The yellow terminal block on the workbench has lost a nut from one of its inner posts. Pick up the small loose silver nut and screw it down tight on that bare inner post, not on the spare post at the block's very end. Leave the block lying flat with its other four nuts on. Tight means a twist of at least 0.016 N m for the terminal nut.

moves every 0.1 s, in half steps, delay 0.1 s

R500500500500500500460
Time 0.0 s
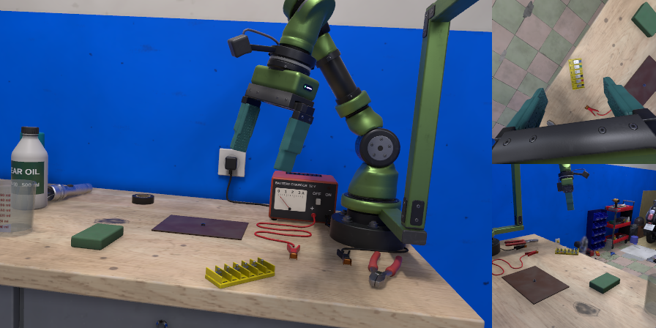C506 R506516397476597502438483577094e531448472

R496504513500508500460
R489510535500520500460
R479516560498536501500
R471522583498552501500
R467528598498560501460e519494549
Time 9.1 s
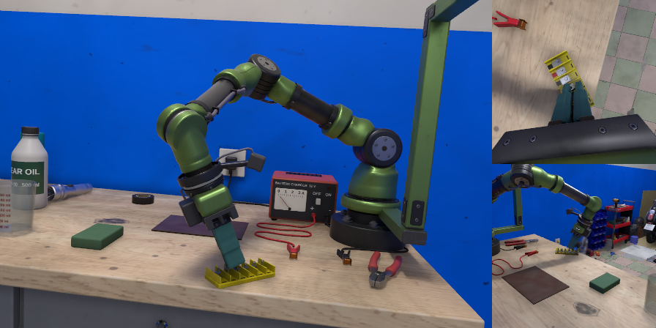C506 R500558402541591509521500402007e506479462

R499506494502586499500e499496559
R500506496502570499500
R499506498500550500500
R500506500499528498500
hold
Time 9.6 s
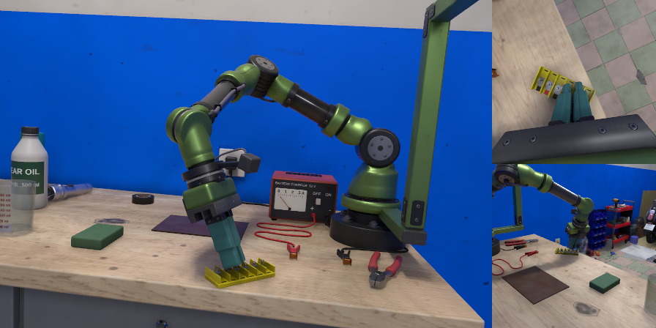C506 R500559400539591483461500408007e506477476

hold
R501502502501500502514
R501500502
hold
hold
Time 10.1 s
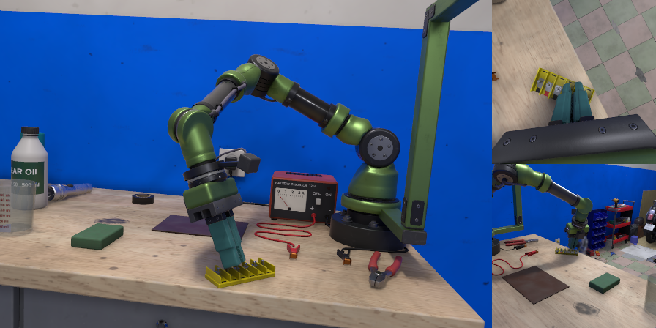C506 R500559400538591482459499409011e506477477

hold
hold
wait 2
R501500502501476497491
R500500504501450497500
R500500509501422497500e491520448
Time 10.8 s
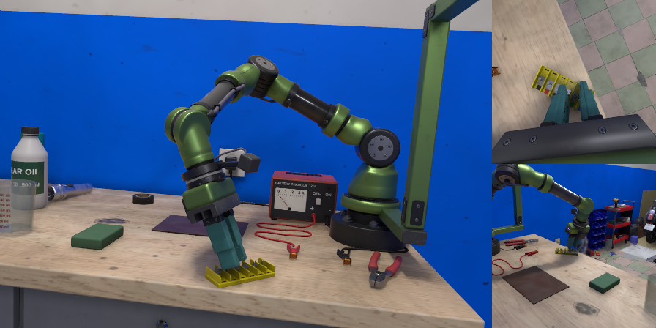C506 R500559401541590488471500404021e506477475

R499500512500400496500e495520430
R498500510500390496500e505512419
R497498511502388495500e514500418
R494498510503386496500e521494424
R492498506503386496500e527486434
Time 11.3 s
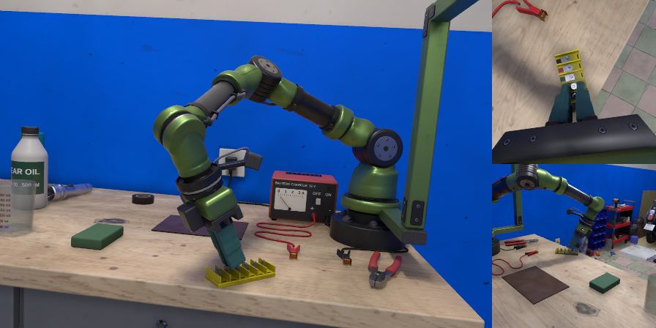C506 R500558403537589528560500420012e506480457

R489500506505388497500e529480447
R490500503506392499500e528474463
R492498502504412498500e523476479
R493498499502436499495e516480492
R497500499502466499500
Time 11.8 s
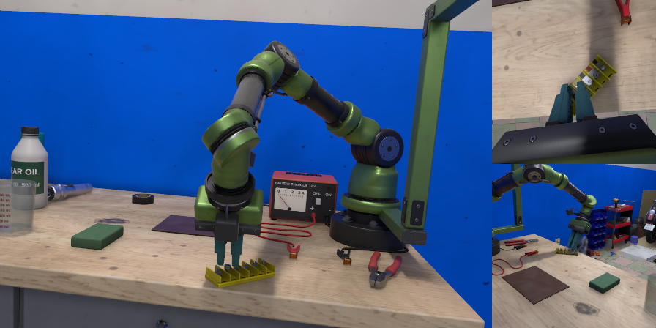C506 R497558404500587550600500500012e513475444

R500500500500488500500
R500500500
hold
hold
R500500500500504500497
R502502499500518500500
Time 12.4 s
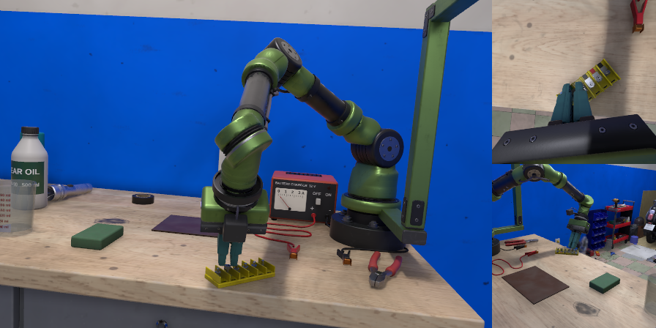C506 R497558404495587550599500511008e514474444

R504504500500534500500
R507504501500556500500
R507506501500574500500e479528511
R506506499500580500500e474530520
R506506499500582500500e476526528
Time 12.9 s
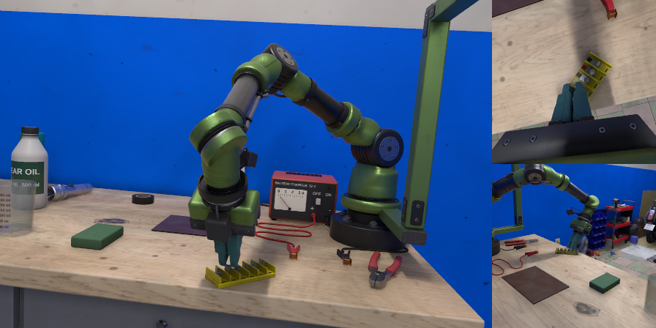C506 R498558404514587548596500471007e511477445

R505506497500582500500e476522537
R505506497500582500500
R504506495500582500500
R504506495500582500500
R502506495500582500500e483508567
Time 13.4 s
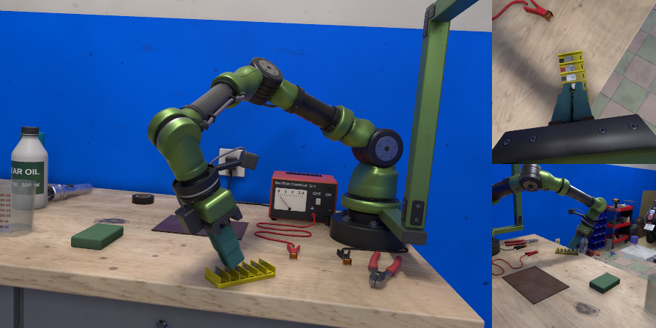C506 R500558403543587525550500414007e506482455

R502506495502584499500e488506572
R500506496500584500500e493498573
R500506496500580500500e501492572
R498506496500566500500e503492557
R499506498502548499505
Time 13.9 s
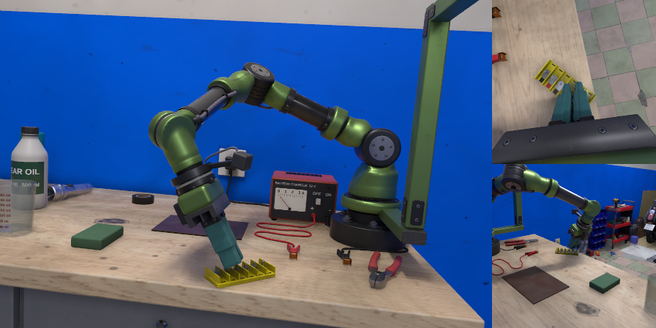C506 R500558401548587488477499403007e504481473

R500502500502526499500
hold
R500500500
hold
hold
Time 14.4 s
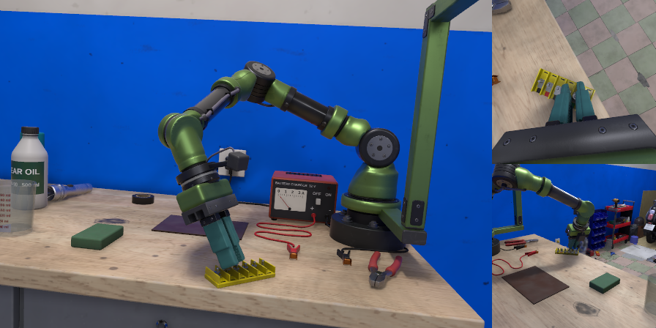C506 R500558400545587478456500410012e505480478

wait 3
R502500504499478498500
R503500505498450496500
R501500506499422494500
R500500509499400494500e497522407
R498500510501390493500e507518395
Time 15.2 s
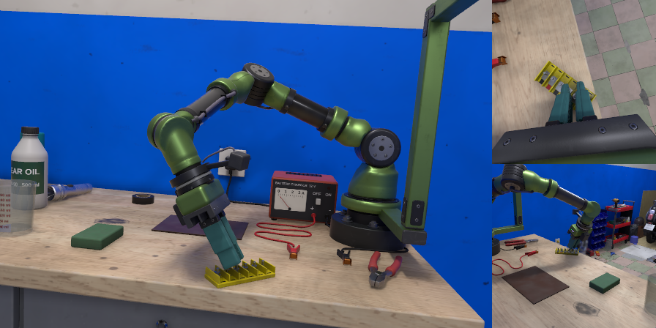C506 R500558401552585494489500401012e503482470

R497500511503388494500e520506395
R496498509503388494500e530496401
R493498508505388493500e537486415
R491498505506388495500e539478432
R490498503507390496500e538472451
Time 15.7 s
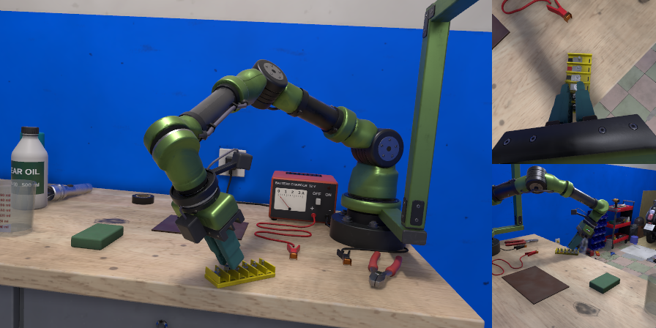C506 R499558404535582546579500439012e509483444

R492498502506410499500e528472472
R496500500504436500495e519478488
R497500499502466499500
hold
hold
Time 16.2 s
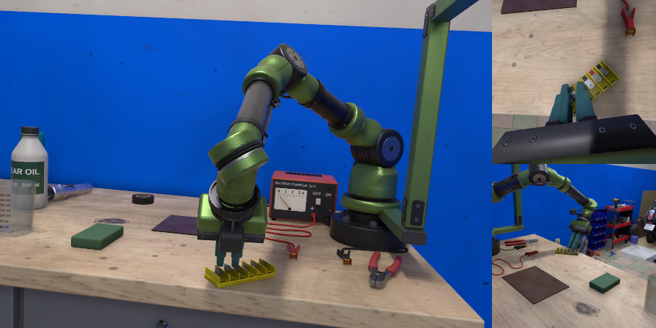C506 R497558404496579561600500506012e515478436

hold
hold
R500502500500502500500
R503504501500516500500
R503506501500534500500
R504506500500556500500
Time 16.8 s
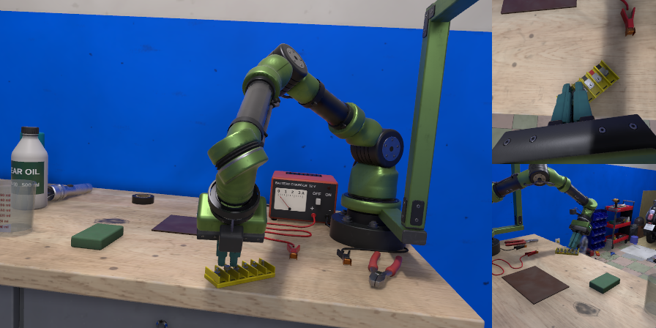C506 R497558404499579561600500502007e515478436

R506506499500574500500
R508506498500580500500e472534524
R506506499500582500500
R505506497500582500500
R505506497500582500500
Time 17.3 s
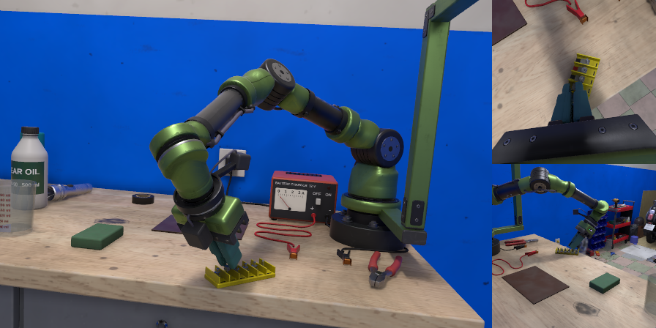C506 R499558403536579550581500442008e510485440

R504506495500582500500
R503506496500582500500e470512581
R503506496500582500500e474508590
R502506495500582500500e482502592
R502506495502582499500e491496595
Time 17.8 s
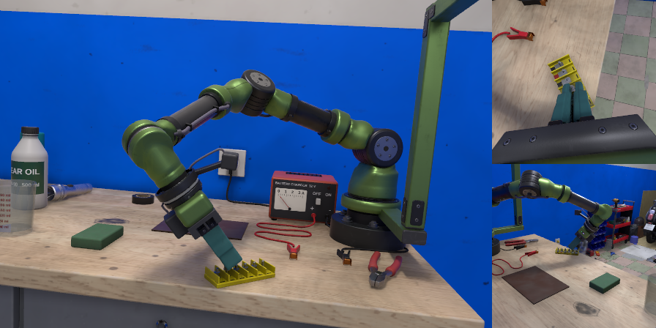C506 R500558402560579511519499402008e503488459

R500506496502580499500e498492591
R500504496502566499500e503490575
R498504496500548500505e505492554
R499502498500526500500
R500500500
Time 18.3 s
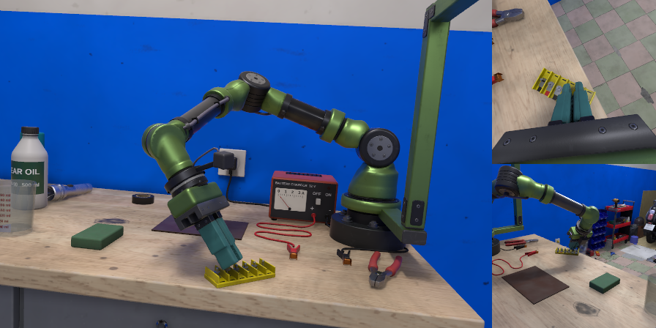C506 R499558400556579474458500409008e502485479

hold
hold
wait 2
R501500502500482500500
R500500504500458500500
R501500506500434500500
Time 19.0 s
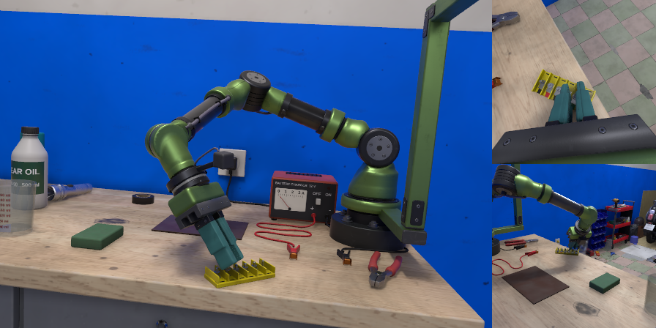C506 R499558400556579474459500409013e502485479

R500500509501416502500
R500500509501408502500e508512397
R499500507500406500500
R497500508502406499500
R495498507500404500500
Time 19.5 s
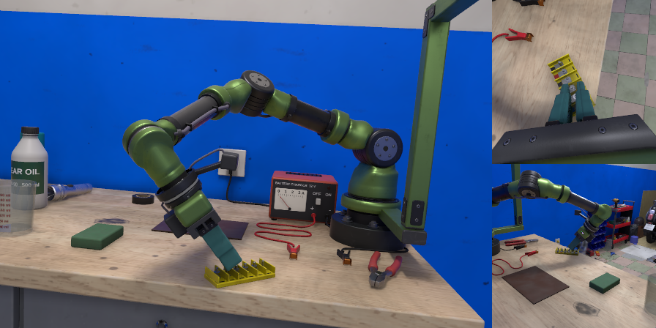C506 R499559402558579520532500405013e503488455

R494498505500404500500
R494500505500406500500e532480449
R494500505500406500500e528476467
R492500502499410498500e526470480
R493500499502426499500e521472489
